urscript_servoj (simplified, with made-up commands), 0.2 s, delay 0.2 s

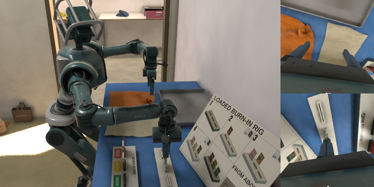R joints 67 79 -63 83 85 -94 93, 423 -538 80, 1 0 -100, -100 1 -1, 0. L joints 97 4 -82 86 -84 99 -97, 412 -63 166, 0 0 -100, 0 -100 0, 110. Torso joints 291. Base. Camera 256 -1368 742, 7 90 -42, 100 -7 0
right: servoj([1.1750, 1.3873, -1.0947, 1.4505, 1.4879, -1.6422, 1.6284])
right: rq_move(254)
left: servoj([1.6902, 0.0626, -1.4329, 1.5023, -1.4603, 1.7230, -1.6850])
left: rq_move(0)
set_torso([0.291])
set_base([0.000, 0.000, 0.0000])

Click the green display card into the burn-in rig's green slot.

right: servoj([1.1924, 1.3859, -1.0825, 1.4504, 1.4864, -1.6719, 1.6286])
right: rq_move(255)
set_base([0.000, 0.000, -0.0001])
